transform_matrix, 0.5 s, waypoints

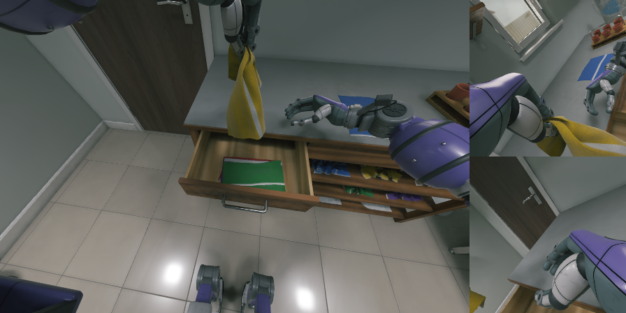R 562 -112 901, -26 90 -36, 96 28 0, 34, tips 15 23 124, 21 72 125, 4 72 125, -13 73 122. L 512 36 1089, 25 -13 -96, -74 61 -28, 0, tips 16 -37 125, 22 -50 126, 3 -47 125, -13 -47 121. Base. Head 8 56. Camera 177 10 1225, 55 8 -83, 14 -99 0
right matrix: -0.100 0.960 -0.263 0.562 0.346 0.281 0.895 -0.112 0.933 -0.001 -0.360 0.901; gripper: 0.034; thumb: 0.015 0.023 0.124; index: 0.021 0.072 0.125; middle: 0.004 0.072 0.125; ring: -0.013 0.073 0.122
left matrix: -0.617 -0.745 0.254 0.512 -0.785 0.605 -0.133 0.036 -0.054 -0.282 -0.958 1.089; gripper: 0.000; thumb: 0.016 -0.037 0.125; index: 0.022 -0.050 0.126; middle: 0.003 -0.047 0.125; ring: -0.013 -0.047 0.121
base: 0.000 0.000 0.000
head: 0.140 0.978

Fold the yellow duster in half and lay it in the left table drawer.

right matrix: -0.134 0.924 -0.357 0.568 0.321 0.382 0.867 -0.111 0.938 0.001 -0.347 0.903; gripper: 0.027; thumb: 0.016 0.029 0.124; index: 0.021 0.069 0.125; middle: 0.004 0.069 0.125; ring: -0.013 0.071 0.122
left matrix: -0.834 -0.517 0.193 0.501 -0.550 0.810 -0.203 0.030 -0.052 -0.275 -0.960 1.089; gripper: 0.001; thumb: 0.019 -0.072 0.108; index: 0.019 -0.029 0.116; middle: 0.005 -0.039 0.120; ring: -0.013 -0.047 0.122
head: 0.139 0.976
